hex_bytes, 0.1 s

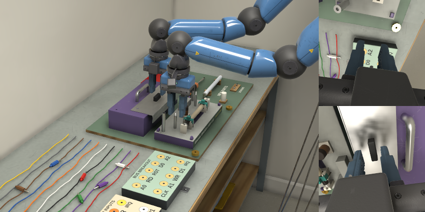R 12 749 1616, -1 100 -1, -91 0 42, 30. L 71 716 1391, 1 100 0, 91 -1 -42, 26. Base. Camera 873, 1 45 89, 100 -2 0

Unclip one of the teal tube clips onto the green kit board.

7FA7697D280F873800ADF800800800800800800B86800800800
